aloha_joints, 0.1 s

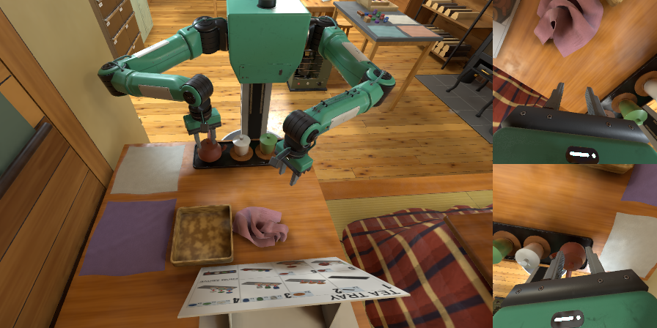R joints 76 54 -70 115 -93 101 -141, 520 -261 165, -1 0 -100, 34 -94 -1, 43. L joints 86 11 -84 70 85 -94 -2, 678 5 149, -1 0 -100, -87 -49 1, 43. Torso joints 529. Base. Camera 1104 -180 725, -64 7 -76, 9 100 2
[1.506, 0.200, -1.459, 1.226, 1.481, -1.649, -0.037, 0.39, 1.333, 0.944, -1.228, 2.007, -1.627, 1.765, -2.455, 0.39, 0.529, 0.000, 0.000, 0.000]

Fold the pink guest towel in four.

[1.490, 0.144, -1.468, 1.119, 1.464, -1.618, -0.142, 0.39, 1.345, 0.913, -1.230, 1.940, -1.639, 1.763, -2.519, 0.39, 0.529, 0.000, 0.000, 0.000]
